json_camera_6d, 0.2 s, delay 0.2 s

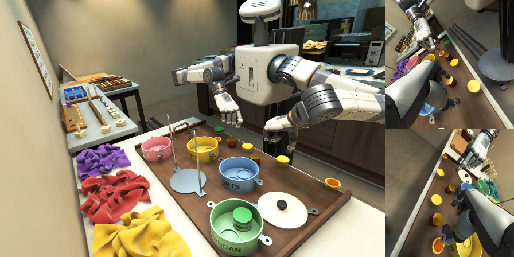R 162 -12 855, 10 89 44, 39 37 -84, 32, tips 16 14 109, 16 80 110, 6 43 74, -10 40 66, -21 39 59. L 284 54 672, 13 83 54, 54 40 -74, 35, tips 15 -12 124, 15 -82 126, 6 -43 74, -10 -40 66, -22 -39 59. Base. Camera 488, -10 -90 -43
{"right": {"position": [0.162, -0.012, 0.855], "rotation": [0.915, -0.255, 0.313, 0.390, 0.367, -0.844], "gripper": 0.032, "thumb": [0.016, 0.014, 0.109], "index": [0.016, 0.080, 0.110], "middle": [0.006, 0.043, 0.074], "ring": [-0.010, 0.040, 0.066], "little": [-0.021, 0.039, 0.059]}, "left": {"position": [0.284, 0.054, 0.672], "rotation": [0.832, -0.388, 0.397, 0.540, 0.402, -0.739], "gripper": 0.035, "thumb": [0.015, -0.012, 0.124], "index": [0.015, -0.082, 0.126], "middle": [0.006, -0.043, 0.074], "ring": [-0.010, -0.040, 0.066], "little": [-0.022, -0.039, 0.059]}, "base": [0.000, 0.000, 0.000]}

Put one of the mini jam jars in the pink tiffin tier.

{"right": {"position": [0.162, -0.012, 0.855], "rotation": [0.915, -0.254, 0.313, 0.390, 0.368, -0.844], "gripper": 0.032, "thumb": [0.016, 0.014, 0.109], "index": [0.015, 0.079, 0.110], "middle": [0.006, 0.043, 0.073], "ring": [-0.010, 0.040, 0.066], "little": [-0.021, 0.039, 0.060]}, "left": {"position": [0.314, 0.039, 0.698], "rotation": [0.838, -0.320, 0.443, 0.536, 0.328, -0.778], "gripper": 0.036, "thumb": [0.015, -0.013, 0.124], "index": [0.015, -0.082, 0.126], "middle": [0.006, -0.043, 0.074], "ring": [-0.010, -0.040, 0.065], "little": [-0.021, -0.039, 0.059]}, "base": [0.000, 0.000, 0.000]}
